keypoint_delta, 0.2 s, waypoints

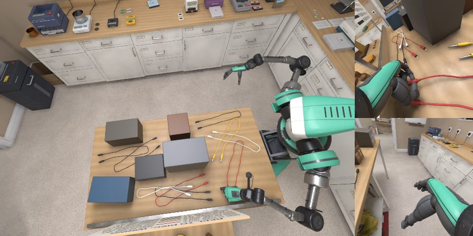R 367 1004 780, -23 88 -42, -88 -1 47, 96, tips 15 -12 123, 21 106 124, 4 106 125, -13 107 122, -28 104 102. L 251 1089 24, 0 98 18, 100 -1 6, 1, tips 18 -35 106, 19 -56 107, 7 -44 63, -10 -41 57, -22 -41 51. Base. Camera 1110, -5 90 43, 100 5 0

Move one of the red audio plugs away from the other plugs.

R500500500 L532498514496501500505501500t502483490i503516490m500500500r499499499l500501500 B500500500
